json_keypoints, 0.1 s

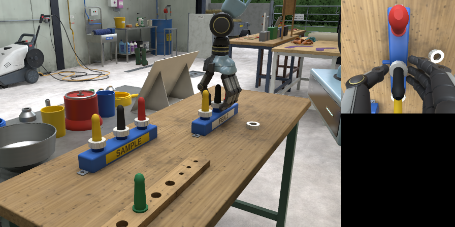R 438 -346 81, 1 0 -100, -92 38 -1, 47, tips 0 -36 176, 30 34 178, 0 34 178, -30 34 178. Base. Camera 349 837 425, 21 -93 -31, -98 -22 0
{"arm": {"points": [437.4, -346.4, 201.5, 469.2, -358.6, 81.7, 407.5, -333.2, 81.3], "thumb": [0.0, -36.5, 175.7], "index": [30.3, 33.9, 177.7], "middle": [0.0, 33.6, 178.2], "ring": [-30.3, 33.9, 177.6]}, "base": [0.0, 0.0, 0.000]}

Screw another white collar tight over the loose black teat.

{"arm": {"points": [438.4, -346.3, 201.4, 467.3, -357.6, 81.5, 411.5, -334.1, 81.2], "thumb": [0.0, -31.5, 175.7], "index": [30.3, 29.9, 177.7], "middle": [0.0, 32.6, 178.2], "ring": [-30.3, 29.9, 177.6]}, "base": [0.1, 0.0, 0.000]}
